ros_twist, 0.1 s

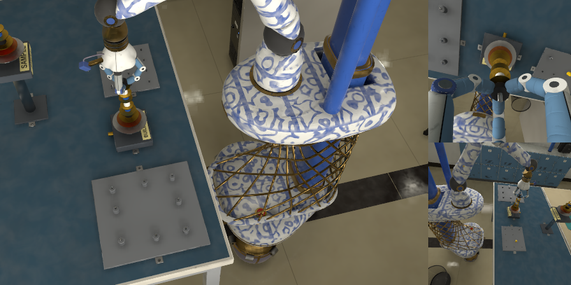R 514 19 1017, 0 0 -100, -26 -97 -1, 17, tips 0 -16 131, 15 9 131, -15 7 132. Base. Camera 530 942 2028, -17 -55 -82, -97 25 3

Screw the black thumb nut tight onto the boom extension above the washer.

twist: {linear: {x: 0.000, y: 0.000, z: 0.000}, angular: {x: 0.00, y: 0.00, z: 0.00}}
gripper: {position: 0.005}
thumb: {thumb_x: 0.000, thumb_y: -0.036, thumb_z: 0.021}
index: {index_x: 0.060, index_y: 0.025, index_z: 0.035}
middle: {middle_x: -0.051, middle_y: 0.036, middle_z: 0.036}
cmd_vel: {linear: {x: 0.000, y: 0.000}, angular: {z: 0.00}}
